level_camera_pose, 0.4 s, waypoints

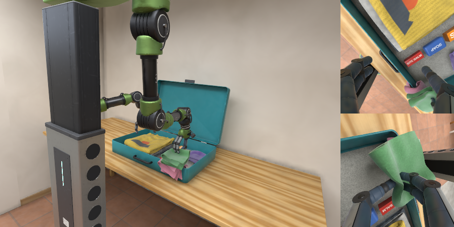R 82 485 1091, -27 88 -38, -66 -46 -60, 5, tips 0 -10 142, 12 12 145, -12 12 145. L -138 412 1224, 0 100 0, 97 0 23, 99, tips 0 59 146, 12 -57 146, -12 -57 146. Base. Camera 636, 1 23 97, 100 -6 0
R520621523473588462434454440005t500500500i500500500m500500500 L465603556500600500597500523099t500500500i500500500m500500500 B500500500

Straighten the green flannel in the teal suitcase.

R525626529473588462434454441000t500523487i500479490m500480491 L465603556500600500597500523100
